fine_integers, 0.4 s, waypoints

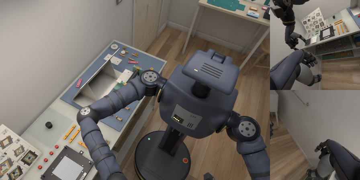R 601 -15 336, -7 8 -99, 88 48 -3, 41, tips 15 9 124, 15 85 125, 6 44 74, -10 40 66, -22 39 59. L 463 121 341, 0 0 -100, -50 87 0, 34, tips 15 -23 125, 21 -72 125, 4 -71 126, -12 -72 122, -27 -74 109. Base. Camera 593 -17 1194, -50 -28 -82, -52 85 4
60086,-1512,33650,-15443,-26132,-504,4060,1517,858,12447,1521,8476,12525,643,4360,7422,-991,4041,6627,-2162,3942,5928,46319,12075,34064,8082,-30334,-12,3352,1529,-2296,12491,2132,-7161,12533,377,-7134,12559,-1229,-7208,12181,-2728,-7397,10950,0,0,0

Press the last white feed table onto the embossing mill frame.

59916,-1571,33731,-15461,-26151,-521,4068,1547,924,12386,1524,8495,12525,643,4399,7474,-997,4040,6560,-2108,3893,5881,46132,12072,34224,8090,-30358,-1,3405,1538,-2323,12488,2135,-7166,12531,380,-7195,12555,-1232,-7198,12183,-2728,-7379,10950,-11668,-664,1235
